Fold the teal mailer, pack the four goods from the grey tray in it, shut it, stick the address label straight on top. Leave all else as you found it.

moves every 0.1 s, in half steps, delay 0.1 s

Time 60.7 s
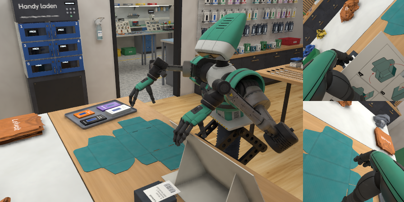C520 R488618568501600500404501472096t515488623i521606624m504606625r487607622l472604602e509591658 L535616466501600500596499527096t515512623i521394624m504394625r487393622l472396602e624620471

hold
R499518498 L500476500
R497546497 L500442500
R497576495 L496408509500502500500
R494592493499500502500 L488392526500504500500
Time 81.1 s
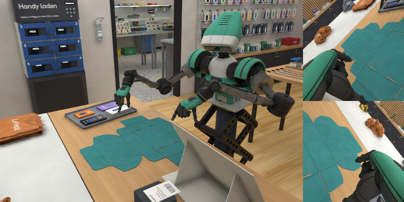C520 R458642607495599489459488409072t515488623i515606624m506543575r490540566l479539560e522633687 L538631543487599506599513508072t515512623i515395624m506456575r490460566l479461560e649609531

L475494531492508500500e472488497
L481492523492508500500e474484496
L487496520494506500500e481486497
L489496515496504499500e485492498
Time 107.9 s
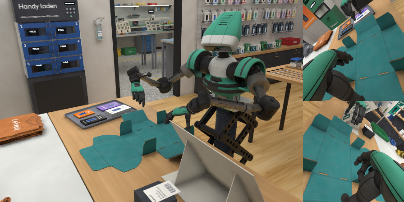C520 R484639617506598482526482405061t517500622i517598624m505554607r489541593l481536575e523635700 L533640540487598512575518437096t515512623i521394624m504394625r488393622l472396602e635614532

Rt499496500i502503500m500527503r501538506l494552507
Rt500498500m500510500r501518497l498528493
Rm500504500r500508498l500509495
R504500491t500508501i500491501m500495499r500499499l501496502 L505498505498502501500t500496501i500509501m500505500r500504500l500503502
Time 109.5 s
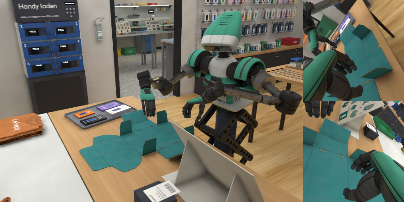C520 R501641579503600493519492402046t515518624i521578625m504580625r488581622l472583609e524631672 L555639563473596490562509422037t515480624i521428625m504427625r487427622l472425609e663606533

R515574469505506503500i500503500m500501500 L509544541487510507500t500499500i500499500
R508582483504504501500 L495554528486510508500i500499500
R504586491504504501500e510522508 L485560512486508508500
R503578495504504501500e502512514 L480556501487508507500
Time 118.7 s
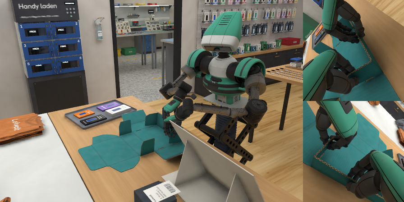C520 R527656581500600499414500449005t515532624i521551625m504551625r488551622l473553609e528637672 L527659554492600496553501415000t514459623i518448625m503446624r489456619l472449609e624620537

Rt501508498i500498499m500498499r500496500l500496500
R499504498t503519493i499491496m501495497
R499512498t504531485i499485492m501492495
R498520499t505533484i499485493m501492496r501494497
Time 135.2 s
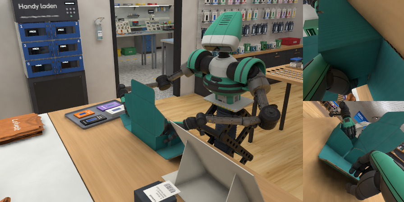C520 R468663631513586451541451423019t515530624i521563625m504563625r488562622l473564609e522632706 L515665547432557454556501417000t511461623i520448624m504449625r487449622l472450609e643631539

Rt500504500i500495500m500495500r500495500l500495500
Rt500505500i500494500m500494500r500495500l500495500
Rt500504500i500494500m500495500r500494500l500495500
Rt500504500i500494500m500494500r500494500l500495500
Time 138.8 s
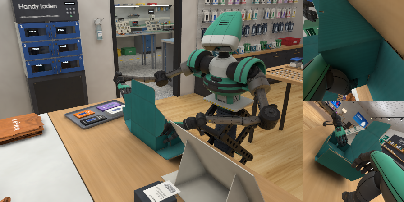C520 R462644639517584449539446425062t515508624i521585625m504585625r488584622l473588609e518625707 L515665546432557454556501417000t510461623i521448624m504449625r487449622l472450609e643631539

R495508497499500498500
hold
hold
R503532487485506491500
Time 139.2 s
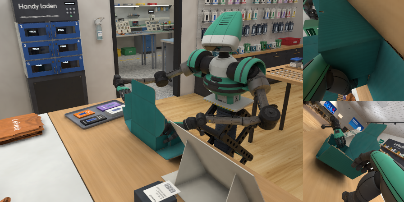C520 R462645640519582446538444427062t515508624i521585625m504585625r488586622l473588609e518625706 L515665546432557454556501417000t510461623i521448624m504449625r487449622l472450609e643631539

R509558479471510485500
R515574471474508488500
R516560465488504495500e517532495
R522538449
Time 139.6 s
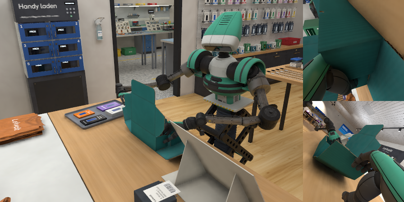C520 R465656635521572434531431435062t515508624i521585625m504585625r488586622l473588609e522633705 L515665546432557454556501417000t510461623i521448624m504449625r487449622l472450609e643631539

R525516438499500498500
R528502433491500496500
R529502439481498492500
R529502445479498491500
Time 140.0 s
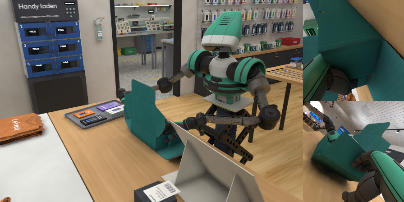C520 R470657625522569431529428437062t515508624i521585625m504585625r488586622l473588609e524637703 L515665546432557454556501417000t511461623i521448624m504449625r487449622l472450609e643631539

R529500445481498492500
R528502447488500495500
R528502447493500498500t500501500i500499500r500499500l500499500
R527502452494500500500m500499500l499500500
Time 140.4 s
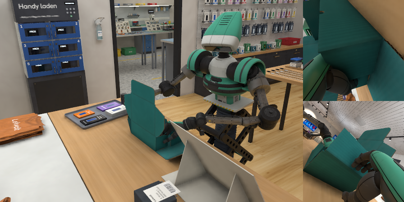C520 R477656615526559424527420447062t515508624i521586625m504585625r488586622l473588609e527642699 L515665546432557454556501417000t510461623i521448624m504449625r487449622l472449609e643631539

R525498454492498500500t500502500i501497500m500498500r500498500l500499500
R519494462501498502500t500505500i501497500m500499500l500499500e503504497
R512490468509496504500t501510500i500495500m500498500r500498500l500497500
R509488471514496507500t501515499i500494500m500496500
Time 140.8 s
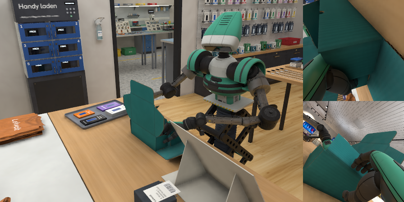C520 R482654608526558423528419448053t515514624i521580625m504584625r488583622l473586610e529644697 L515665546432557454556501417000t510461623i521448624m504449625r487449622l472449609e643631539

R512490466519496508500t500497500i500502501m500499500
R513492463523496510500i501505501
R515494461526494514500
R515500461526494520500i501503500
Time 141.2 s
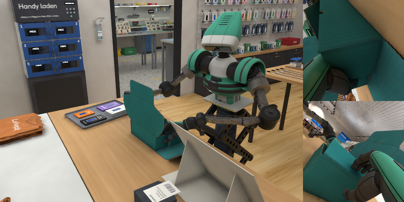C520 R485652603525568431534427440054t515513625i521582626m504582625r488583622l473584610e528642696 L515665546432557454556501417000t510461623i521448624m504449625r487449622l472449609e643631539

R517500462525494526500t500499500
R520506464527494532500m500499500
R518510464528494534500t500503500i500501500m499500500r500497500l500498500
R509514473526494535500t500508500i500497500m500498500r500496500l500496500
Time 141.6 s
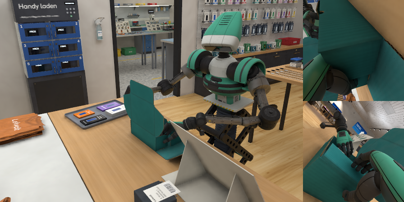C520 R489653596511584447551450430057t515512624i521585626m504582625r488582622l473584610e524637695 L515665546432557454556501417000t510461623i521448624m504449625r487449622l472449609e643631539

R504518484522496536500i500496500
R501524489520502538500
R502528491519508541500t499507499e495492528
R500528492516512539500
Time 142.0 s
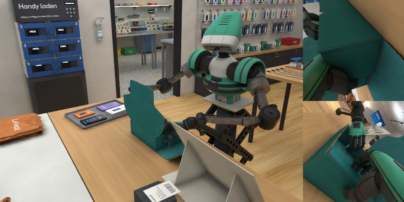C520 R489656596487591461560476424051t515515625i521582625m504581625r488579622l473580610e522635697 L515665546432557454556501417000t510461623i521448624m504449625r487449622l472449609e643631539

R498528494512512536500t500507499i500497500m500497500r500498500l500499500
R498528494507512533500i500496500r500496500l500497500
R497528497502510531500t501506500i500495500m500497500l500497500
R498524499499508527500t501507500i500495500m500497500r500497499l500497500
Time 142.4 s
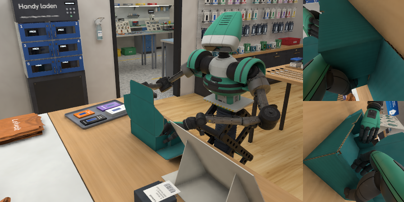C520 R488660596463587468557494418045t514518624i521579625m504578625r488576622l473578609e523635703 L515665546432557454556501417000t510461623i521448624m504449625r487449622l472449609e643631539

R496522499498506523500t501509499i500495499r500497499l500497500
R496518501494504518500t501510498i500495499m500496499r500497500l500497500
R494516502493502512500t502511498i500494499m500496499r500497500l500497500
R494514500t502511499l500497500
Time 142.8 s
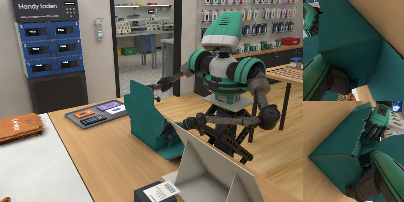C520 R488662597451580466555499417037t514523623i521575625m504574625r488572622l473575609e525636706 L515665546432557454556501417000t510461623i521448624m504449625r487449622l472449609e643631539

R495510495499500502500t503511498i500493499m500497500r500498500
Rt503512498i500493499m500497500r500498500l500498500
R497508495t503513497i500492499m500497500r500498500l500498500
Rt503514497i499492499m500497500r500498500l500498500
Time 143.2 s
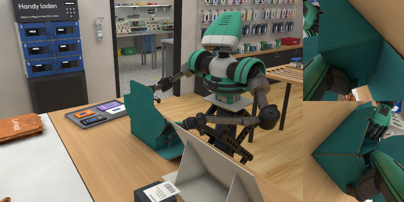C520 R487662597448578465555499417029t514526623i521571624m504570624r488569621l473572609e525637708 L515665546432557454556501417000t510461623i521448624m504449625r487449622l472449609e643631539

R497508495t504516496i499492499m500497500r500498500l500498500
R493510496t504517496i499491499m500497500r500498500l500498500
R491514496t504518495i500490498m500497499r499498500l500498500
R491516498t504519495i500489497m500497499r499498500l500498500
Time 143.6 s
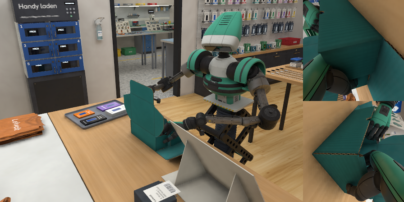C520 R487663597448578465555499417025t514529623i521570625m504567624r488567621l473569609e526637709 L515665546432557454556501417000t510461623i521448624m504449625r487449622l472449609e643631539

R491516498t505520494i500488497m500496499r500498500l500498500
R491516498i499487497m500496499
R491518498t506520494i499486497m500495499
R491520498i499485496m500494498r500499500
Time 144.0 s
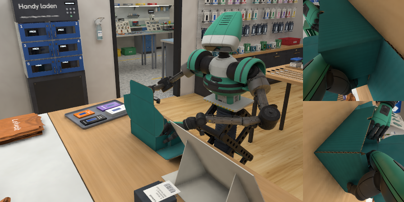C520 R487663598448578465555499417022t513531622i521570625m504566624r488565621l473567610e526637709 L515665546432557454556501417000t510461623i521448624m504449625r487449622l472449609e643631539

R491524498t507521493i500484496l499499500
R489528499t508522493m500493498r500499500l499498500
R491530498t508523492i500483495m500493498r500499500
R493532496t508524491i499484495m500493498r500498500l500498500
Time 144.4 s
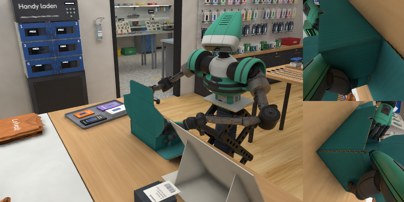C520 R486664598448578464555499417016t513534622i521566625m504564624r488564621l472566610e526637710 L515665546432557454556501417000t510461623i521448624m504449625r487449622l472449609e642631539

R493534496t508524491i499484495m500492498
R495536495t508525490
R495538495t506527489m501495499
R494540493
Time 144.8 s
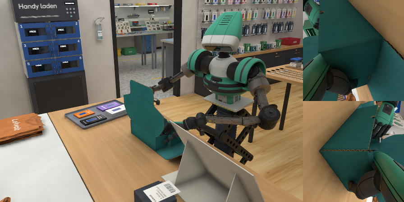C520 R486665599448577464555499416010t512536622i520561623m504561623r488562621l472565610e527638710 L515665546432557454556501417000t510461623i521448624m504449625r487449622l472449609e642631539

R494540493t507527488i500488496
Rt508528487m500496499
hold
hold
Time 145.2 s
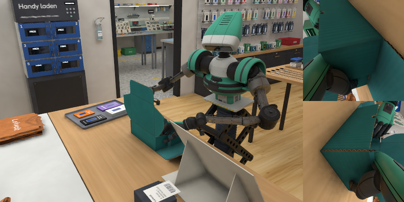C520 R486666599448578465554499416009t511537621i520560623m504560623r488562621l472565610e526638710 L515665546432557454556501417000t510461623i521448624m504449625r487449622l472449609e642631539

R496544493t508524490i500490497
R496548491t507520493i500493498m500498500
Rt507516495i500495499m500499500
Rt507514495i500497499m501500500
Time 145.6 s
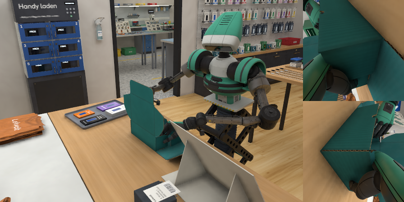C520 R486666599448578466554499416009t510536622i520560623m504560623r488562621l472565610e526638709 L515664546432557454556501417000t510461623i521448624m504449625r487449622l472449609e642631539

Rt507513496i500498499m500501500
Rt506512496
Rt506511497i500499500
hold
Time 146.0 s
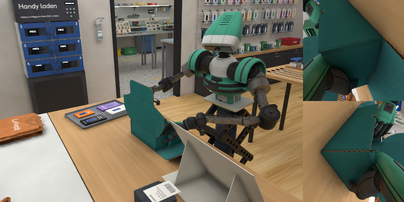C520 R486667599449579466554499416012t510534622i520561623m504561623r488562621l472565610e526638709 L515664546432557454556501417000t510461623i521448624m504449625r487449622l472449609e642631539

Rt506511497m500501500
Rt506511497i500499500
hold
Rt506510498
hold
R495544495
R493546496
R493548496
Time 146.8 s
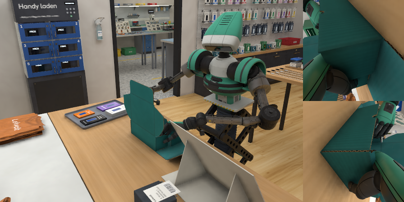C520 R486667599450580466554499416013t511533623i520561624m504562623r488562621l472565610e526638709 L515664546432557454556501417000t510461623i521448624m504449625r487449622l472449609e642631539

hold
hold
hold
hold
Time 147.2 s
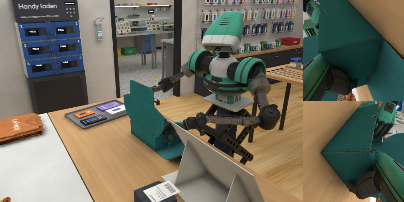C520 R487667599450580467554499416013t511533623i520561624m504562623r488562621l472565610e526638708 L515664546432557454556501417000t510461623i521448624m504449625r487449622l472449609e642631539

hold
R493524496t506515495i500497499m500499500
R493504496t507526489i500491497m500496499
R492500494t508530486i500488496m500494498
